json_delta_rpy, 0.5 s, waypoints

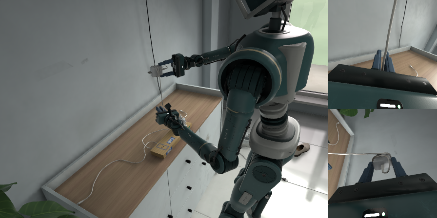R 525 -22 392, 52 85 -1, 0 1 100, 50. L 537 15 182, 85 -53 1, -53 -84 -13, 8. Base. Camera -104 895 809, 49 -71 -50, -84 -53 -8

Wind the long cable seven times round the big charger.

{"right": {"position": {"x": 0.0, "y": 0.0, "z": 0.9}, "rotation": {"roll": 0.2, "pitch": -0.1, "yaw": 0.0}, "grip": 0.37}, "left": {"position": {"x": -9.0, "y": 5.8, "z": -8.0}, "rotation": {"roll": 0.0, "pitch": 0.0, "yaw": 0.5}}}
